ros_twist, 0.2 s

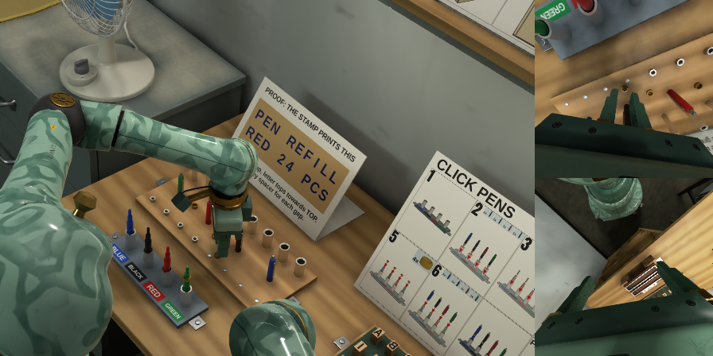R 349 7 244, 0 0 -100, 0 100 0, 110. L 404 504 45, -1 0 -100, 9 100 0, 22. Base. Camera 166 -478 1159, 22 70 -68, 97 -21 10

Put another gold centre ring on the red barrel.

right_twist: {linear: {x: 0.000, y: 0.000, z: 0.000}, angular: {x: 0.00, y: 0.00, z: 0.00}}
right_gripper: {position: 0.110}
left_twist: {linear: {x: 0.000, y: -0.003, z: -0.016}, angular: {x: 0.00, y: 0.00, z: 0.00}}
left_gripper: {position: 0.022}
cmd_vel: {linear: {x: 0.000, y: 0.000}, angular: {z: 0.00}}
